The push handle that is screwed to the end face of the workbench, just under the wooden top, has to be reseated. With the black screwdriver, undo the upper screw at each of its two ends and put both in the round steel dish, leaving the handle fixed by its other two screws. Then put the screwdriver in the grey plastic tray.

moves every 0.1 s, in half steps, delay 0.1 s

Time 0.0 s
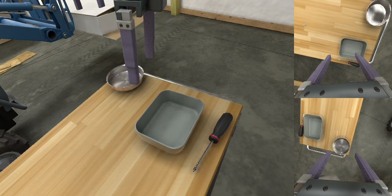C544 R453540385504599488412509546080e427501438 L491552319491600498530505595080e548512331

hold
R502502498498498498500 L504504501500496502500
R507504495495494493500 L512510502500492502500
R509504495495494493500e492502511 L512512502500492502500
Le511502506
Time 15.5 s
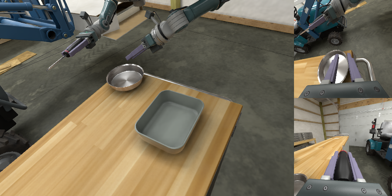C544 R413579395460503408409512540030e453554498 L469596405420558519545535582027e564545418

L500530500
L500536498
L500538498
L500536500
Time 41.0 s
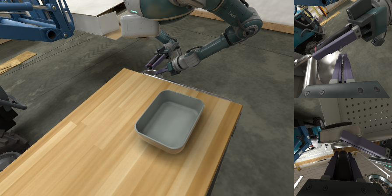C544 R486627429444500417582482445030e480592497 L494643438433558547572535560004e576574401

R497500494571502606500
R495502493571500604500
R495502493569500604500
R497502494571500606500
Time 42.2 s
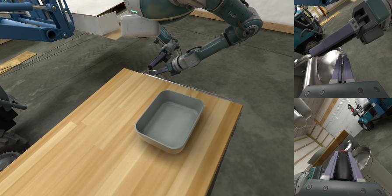C544 R487627429444500417444573538030e486589501 L494643437433558547572535560004e576574401

R493502495571500606500
R493502495571502606500
R493502495571502606500
R493500495571502606500
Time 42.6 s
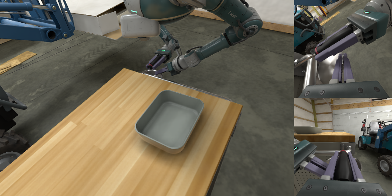C544 R486628429444500417417499556030e489588502 L494643438433558547572535560004e576574401

R493500495571500606500
R493500495569500604500
R493500495569502606500
R495498495569502604500
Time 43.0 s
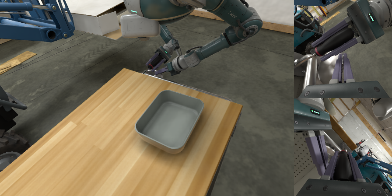C544 R486628430444500417445425537030e492586504 L494643438433558547572535560004e576574401

R495498495571502604500
R495498495571502604500
R495500495569500606500
R495500493569500606500
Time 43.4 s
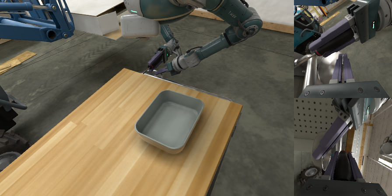C544 R486627430444500417509401494030e496584505 L494643438433558547572535560004e576574401

R495498493565500600500
R497498494546502567500
hold
hold
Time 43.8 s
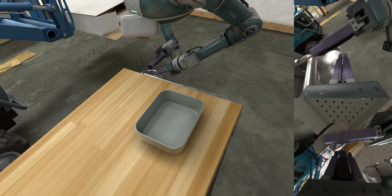C544 R486627430444500417557428461030e500582505 L494643438433558547572535560004e576574401

R495502495502500502500
hold
hold
R500500500
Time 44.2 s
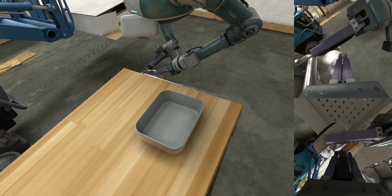C544 R486627430444500417558429461030e500582505 L494643437433558547572535560004e576574401

R503500506497500494500
R503500508477500463500
R503502506451500427500
R500502500436500405500
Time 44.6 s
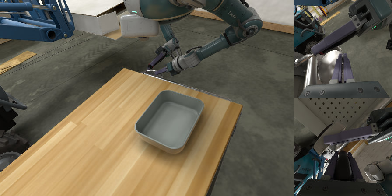C544 R486627431444500417546417468030e499582505 L493643437433558547572535560004e576574401

R500502498433500398500
R500502500433500396500
R502500500433500398500
R502500500431500398500
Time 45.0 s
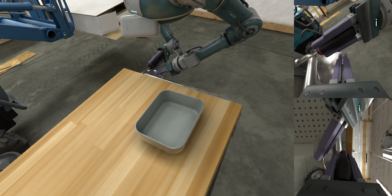C544 R486628431443500418481403513030e495584505 L493643437433558547572535560004e576574401

R500500500433500398500
R500502500433500396500
R500500498431500396500
R502500498431500396500
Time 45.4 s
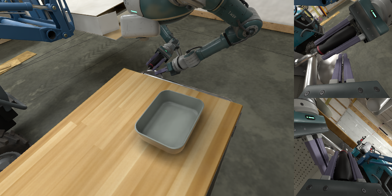C544 R487628431444501417428451549030e492586504 L493643437433558547572535560004e576574401

R500500498431500396500
R500500500433500398500
R500498500431502398500
R502498498431500396500
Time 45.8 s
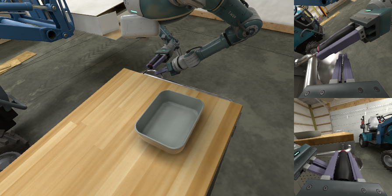C544 R487628430444500417422532553030e489588502 L493643437433558547572535560004e576574401

R502498498433500396500
R500498500433500398500
R500498500433500398500
R500498500431500398500
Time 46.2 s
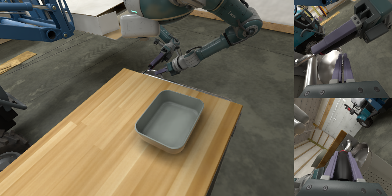C544 R487627430443500418467591523030e486589501 L493643437433558547572535560004e576574401

R500498500431500396500
R500498500433500396500
R498500500433500396500
R498500502433500396500
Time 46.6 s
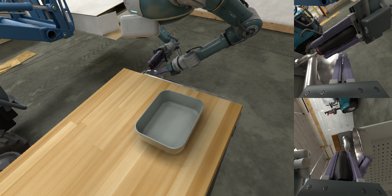C544 R487627430444500417534591477030e484590500 L493643437433558547572535560004e576574401

R498500500433500398500
R500500500431500396500
R498498500431500398500
R500500502431500396500
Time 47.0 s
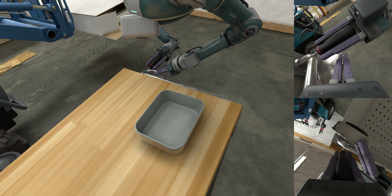C544 R487627430444500417578531446030e482591498 L493643437433558547572535560004e576574401

R498500502433500398500
R498502500433500396500
R498500498436500403500
R495500493458500436500
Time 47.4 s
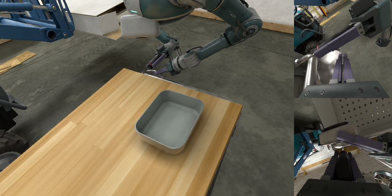C544 R486627431444500417572451451030e481592497 L493643437433558547572535560004e576574401

R491500489485500478500
R493500489522500533500
R495500493550500575500
R497500494565502600500
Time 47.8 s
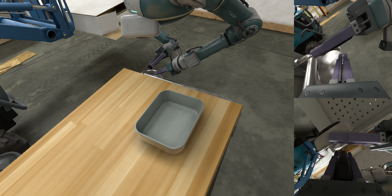C544 R486627430444500417569446453030e479593496 L494643438433558547572535560004e576574401

R497500494569500604500
R497500494571502606500
R497500494571502604500
R497500494569502604500e504498503
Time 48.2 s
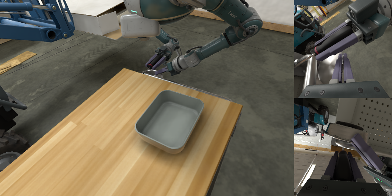C544 R486627430444500417580524445030e481592498 L494643438433558547572535560004e576574401

R497500494571500604500
R495502493571500606500
R495502493571500606500
R497502494569502604500
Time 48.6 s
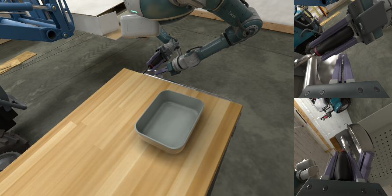C544 R486627429444500417539588473030e482591499 L494643438433558547572535560004e576574401

R495502493571502606500
R495502493571502606500
R495502495571500606500
R495502495569502604500
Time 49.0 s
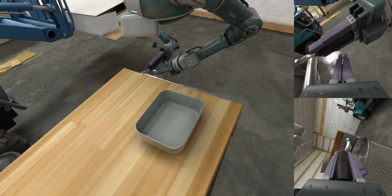C544 R487627429444500417472594519030e485590500 L494643438433558547572535560004e576574401

R495502495569502604500
R495502495569502604500
R493502495571500604500
R493502495571500606500
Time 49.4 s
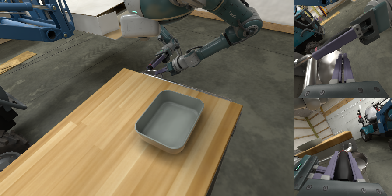C544 R487627429444500417424539552030e488589502 L494643437433558547572535560004e576574401

R493502495571502606500
R495500495571502606500
R493500495571502604500
R493500495571500606500
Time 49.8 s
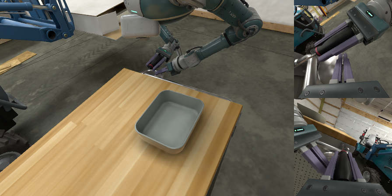C544 R486628430444500417425458551030e490587503 L494643437433558547572535560004e576574401

R493500495569500606500
R495500495569502604500
R495498495569502604500
R495498495571502606500
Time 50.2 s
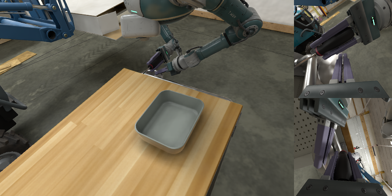C544 R486628430444500417475405517030e494585504 L494643438433558547572535560004e576574401

R495498495571500606500
R495498493571500606500
R495500493566502598500
R495500493544502566500
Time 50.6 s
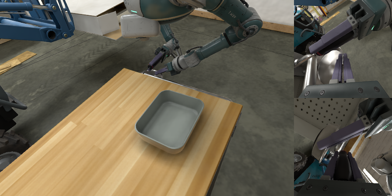C544 R486627430444500417542414472030e498583505 L494643438433558547572535560004e576574401

R495500493520500531500
R495500495
hold
hold
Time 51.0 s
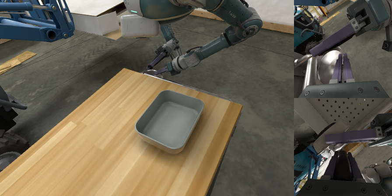C544 R486627430444500417558429461030e500582505 L494643438433558547572535560004e576574401

R500500500
R503500506497502496500
R505502507477502463500
R503502504451500425500
R500502502436500403500
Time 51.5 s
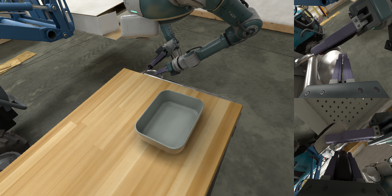C544 R487627431443500418551422464030e500582505 L493643437433558547572535560004e576574401

R500500500431500398500
R500500500433500398500
R500502500433500398500
R500502500433500398500
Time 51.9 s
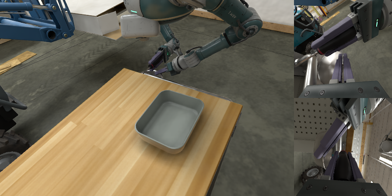C544 R487627431443500418490401507030e495584505 L493643437433558547572535560004e576574401

R502502498431500398500
R502500498431500398500
R500500500431500398500
R500500500433500396500
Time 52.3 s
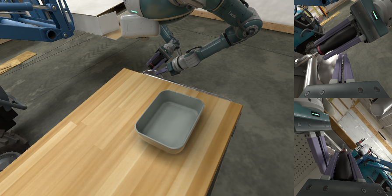C544 R487628431444500417433442546030e492587504 L493643437433558547572535560004e576574401

R500500500433500396500
R500498498431500396500
R502498498431500398500
R502498498433500398500
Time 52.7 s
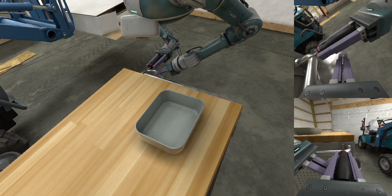C544 R487628431443500418420522555030e489588503 L493643437433558547572535560004e576574401

R500498500433500398500
R500498500433500396500
R500498500433500398500
R500498500433500398500
